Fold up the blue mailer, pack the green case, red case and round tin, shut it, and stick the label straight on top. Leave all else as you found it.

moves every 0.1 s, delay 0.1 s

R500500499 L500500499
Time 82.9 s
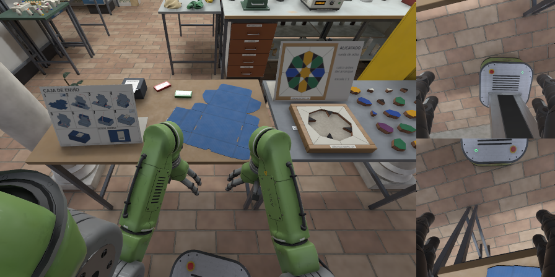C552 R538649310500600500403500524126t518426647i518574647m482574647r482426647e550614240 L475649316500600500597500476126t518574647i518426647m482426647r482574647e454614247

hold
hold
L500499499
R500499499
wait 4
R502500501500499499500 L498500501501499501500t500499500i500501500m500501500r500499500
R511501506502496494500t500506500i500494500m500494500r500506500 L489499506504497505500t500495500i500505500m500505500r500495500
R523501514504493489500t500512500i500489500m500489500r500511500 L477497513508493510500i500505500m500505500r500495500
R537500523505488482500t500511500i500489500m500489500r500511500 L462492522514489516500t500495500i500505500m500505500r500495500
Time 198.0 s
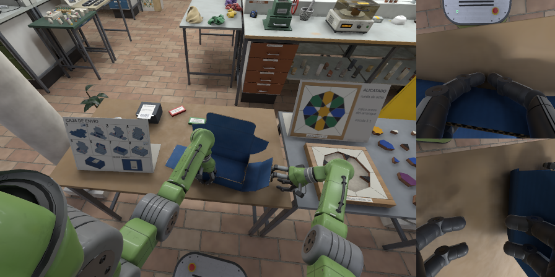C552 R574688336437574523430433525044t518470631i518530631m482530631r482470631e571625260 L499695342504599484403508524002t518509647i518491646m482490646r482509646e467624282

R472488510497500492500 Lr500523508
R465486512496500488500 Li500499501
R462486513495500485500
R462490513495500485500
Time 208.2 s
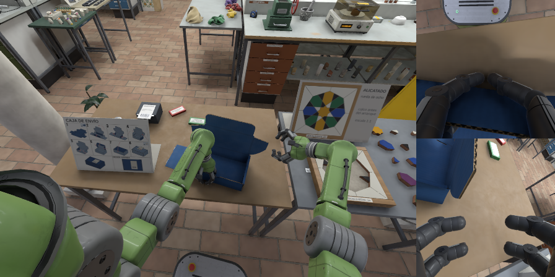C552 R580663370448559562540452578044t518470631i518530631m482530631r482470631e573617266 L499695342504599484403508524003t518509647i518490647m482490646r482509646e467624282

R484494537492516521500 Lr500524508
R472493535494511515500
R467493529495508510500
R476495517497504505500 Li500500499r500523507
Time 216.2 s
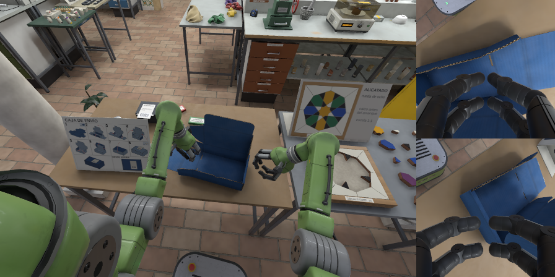C552 R553664336446583514438449559009t518487630i518512630m482512630r482488630e561622255 L483662355524597501424518562002t518509647i518491647m482490646r482510647e459618279

R478505496511484481500
R467508508506489482500
R457510519501494484500
R452515526498498487500
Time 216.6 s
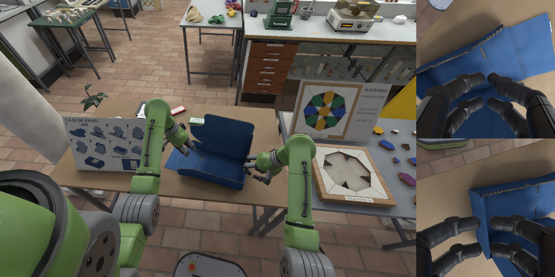C552 R542667337470594518412466533010t518487630i518513630m482513630r482487630e552627253 L480660359529596505430518569002t518509647i518491647m482490646r482510647e457619281

R454521529497500489500
R463531529497501492500
R473539526499501496500
R482541521
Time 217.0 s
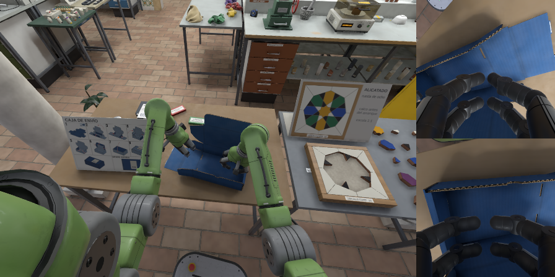C552 R526678349484598512408481533010t518487630i518513630m482513630r482487630e546626266 L480661358529596505430518569002t518509647i518491647m482490646r482510647e457619280

R489537516
R496535510
R500534505
R502527501
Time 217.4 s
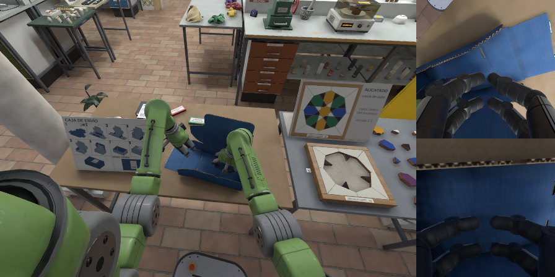C552 R521692355485598513407482533010t518487630i518513630m482513630r482487630e544627271 L480661358529596505430518569002t518509647i518491647m482490646r482510647e457619280

R502517499
R502508499
Rt500498502
Rt500497503
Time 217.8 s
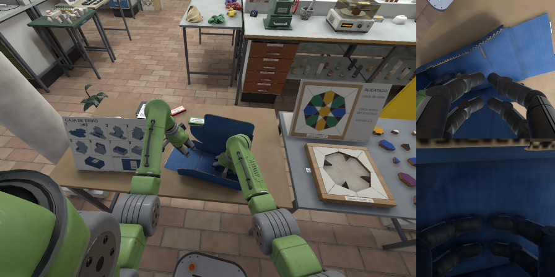C552 R521699356485598514407481533008t518489628i518513630m482513630r482487630e544628272 L480660359529596505430518569002t518509647i518491647m482490646r482510647e457619281

hold
Rt500496504
hold
Lt500503501i500496501m500497502r500503501
Rt500495505 Lt500519505i500481505m500482506r500518505
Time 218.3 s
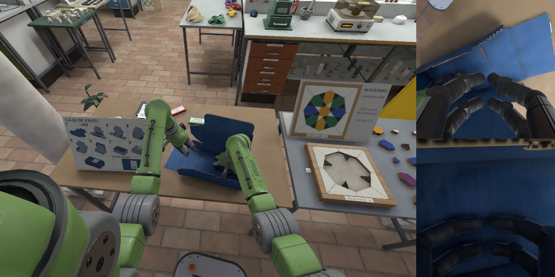C552 R521699356485598513407481533008t519489629i518513630m482513630r482487630e544628273 L480661359529596505430518569002t518509647i518491647m482490646r482510647e457619281

Lt500540505i500458505m500459505r500541505
Lt500552500i500445500m500445500r500554500
Rt500494505 Lt500544495i500453495m500453495r500546495
Rt500494505 Lt500526494r500528494
